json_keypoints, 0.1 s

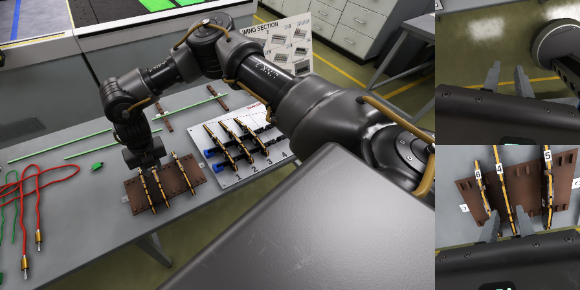R 514 -106 937, 0 0 -100, -19 -98 0, 32. L 367 448 973, 0 0 -100, -53 -85 0, 26. Base. Camera 109 -46 1524, 48 -39 -79, -63 -78 0
{"right": {"points": [514.4, -105.7, 1057.0, 519.1, -80.2, 937.0, 509.5, -130.9, 937.0]}, "left": {"points": [367.2, 448.2, 1092.7, 355.1, 428.3, 972.7, 379.5, 467.7, 972.7]}, "base": [0.0, 0.0, 0.000]}

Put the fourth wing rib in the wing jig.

{"right": {"points": [496.4, -102.2, 1031.9, 501.3, -76.6, 911.9, 491.7, -127.3, 911.8]}, "left": {"points": [366.9, 447.8, 1093.0, 354.8, 427.9, 973.0, 379.3, 467.3, 973.0]}}
